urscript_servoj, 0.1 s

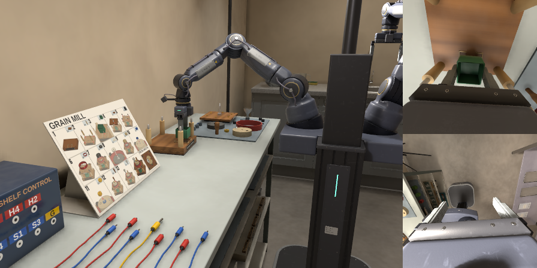R joints -7 9 16 84 -21 95 23, 402 -189 400, 0 0 -100, 0 -100 0, 110. L joints 83 38 -49 80 44 60 -43, -117 668 83, 0 0 -100, 99 10 0, 55. Torso joints 590. Base. Camera -1473 77 474, 90 33 -27, 35 -94 0
servoj([-0.1280, 0.1636, 0.2712, 1.4650, -0.3656, 1.6553, 0.3940]) # right
rq_move(0) # right
servoj([1.4402, 0.6629, -0.8520, 1.3981, 0.7735, 1.0556, -0.7468]) # left
rq_move(127) # left
set_torso([0.590])
set_base([0.000, 0.000, 0.0000])

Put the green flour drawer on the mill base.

servoj([1.4434, 0.6712, -0.8461, 1.4003, 0.7793, 1.0458, -0.7503]) # left
rq_move(134) # left
set_base([0.000, 0.000, -0.0002])
